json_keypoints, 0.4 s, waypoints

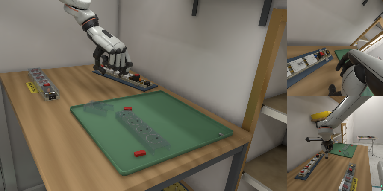R 608 84 60, 1 2 -100, 67 -74 -1, 33, tips 22 29 161, 22 105 163, 9 62 106, -14 57 94, -30 55 85. Camera 207 -762 365, 51 77 -38, 85 -53 8
{"arm": {"points": [606.9, 81.8, 179.5, 590.7, 103.7, 59.7, 626.1, 64.3, 59.4], "thumb": [21.6, 28.9, 161.2], "index": [21.9, 104.8, 162.7], "middle": [8.9, 61.6, 105.6], "ring": [-14.3, 57.2, 93.6], "little": [-30.1, 55.4, 85.0]}}

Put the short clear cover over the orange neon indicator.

{"arm": {"points": [552.4, 21.4, 179.2, 549.3, 48.2, 59.3, 554.1, -4.7, 59.1], "thumb": [21.2, 28.6, 161.1], "index": [21.4, 104.6, 162.7], "middle": [8.8, 61.6, 105.1], "ring": [-14.4, 57.2, 93.5], "little": [-29.6, 55.4, 85.1]}}
